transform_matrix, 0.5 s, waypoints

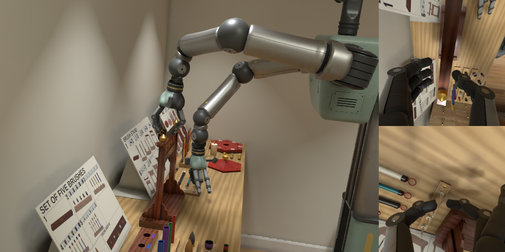R 540 -212 48, -1 1 -100, -51 86 1, 15, tips 0 -17 129, 23 103 129, 0 15 131, -23 102 130. L 640 38 361, 12 1 -99, -99 0 -12, 38, tips 0 29 145, 23 -27 146, 0 -27 146, -23 -27 147. Base. Camera 365 1404 743, 13 -96 -25, -98 -16 9
right matrix: -0.862 -0.507 -0.012 0.540 -0.507 0.862 0.010 -0.212 0.005 0.015 -1.000 0.048; gripper: 0.015; thumb: 0.000 -0.017 0.129; index: 0.023 0.103 0.129; middle: 0.000 0.015 0.131; ring: -0.023 0.102 0.130
left matrix: 0.003 -0.992 0.125 0.640 -1.000 -0.003 0.006 0.038 -0.006 -0.125 -0.992 0.361; gripper: 0.038; thumb: 0.000 0.029 0.145; index: 0.023 -0.027 0.146; middle: 0.000 -0.027 0.146; ring: -0.023 -0.027 0.147
base: 0.000 0.000 0.000

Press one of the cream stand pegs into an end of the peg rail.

right matrix: -0.866 -0.500 -0.008 0.540 -0.500 0.866 0.010 -0.212 0.002 0.013 -1.000 0.024; ring: -0.023 0.103 0.129
left matrix: -0.001 -0.992 0.127 0.640 -1.000 0.002 0.004 0.038 -0.005 -0.127 -0.992 0.361; ring: -0.023 -0.027 0.146
